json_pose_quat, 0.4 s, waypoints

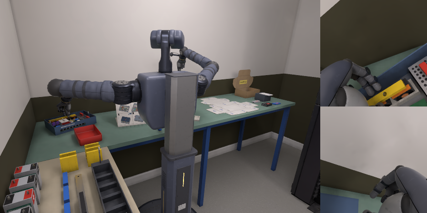R 654 -446 332, 6 -6 -100, 94 -34 7, 12, tips 15 28 124, 15 66 125, 6 44 74, -10 40 66, -22 39 59. L 637 510 61, 2 1 -100, -92 -39 -2, 19, tips 15 -29 124, 24 -64 125, 6 -63 125, -10 -41 61, -21 -39 56. Base. Camera -809 431 547, 86 -40 -31, -42 -91 1
{"right": {"position": [0.654, -0.446, 0.332], "rotation": [0.039, 0.818, 0.574, 0.006], "gripper": 0.012, "thumb": [0.015, 0.028, 0.124], "index": [0.015, 0.066, 0.125], "middle": [0.006, 0.044, 0.074], "ring": [-0.010, 0.040, 0.066], "little": [-0.022, 0.039, 0.059]}, "left": {"position": [0.637, 0.510, 0.061], "rotation": [0.008, -0.835, 0.550, -0.006], "gripper": 0.019, "thumb": [0.015, -0.029, 0.124], "index": [0.024, -0.064, 0.125], "middle": [0.006, -0.063, 0.125], "ring": [-0.010, -0.041, 0.061], "little": [-0.021, -0.039, 0.056]}, "base": [0.000, 0.000, 0.000]}

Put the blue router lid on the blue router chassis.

{"right": {"thumb": [0.016, 0.028, 0.124], "little": [-0.021, 0.039, 0.059]}, "left": {"position": [0.637, 0.511, 0.100], "gripper": 0.020, "middle": [0.006, -0.064, 0.126], "ring": [-0.010, -0.041, 0.065], "little": [-0.022, -0.040, 0.059]}}
